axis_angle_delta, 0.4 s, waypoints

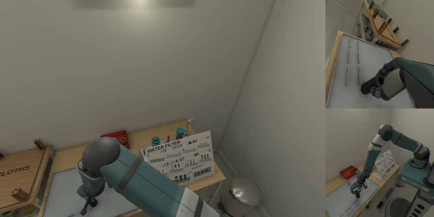R 436 417 82, -2 -2 -100, 69 72 -3, 31, tips 15 25 124, 21 71 125, 4 71 125. Base. Camera 22 146 940, 74 -25 -62, -32 -95 0

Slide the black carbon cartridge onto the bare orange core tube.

position: 0.0 0.0 2.0; rotation: 0.78 0.62 0.04 0.2; gripper: 1.6; thumb: 0.1 1.0 -0.2; index: 0.0 -0.8 -0.2; middle: 0.1 -0.4 -0.1
base: 0.0 0.0 0.0
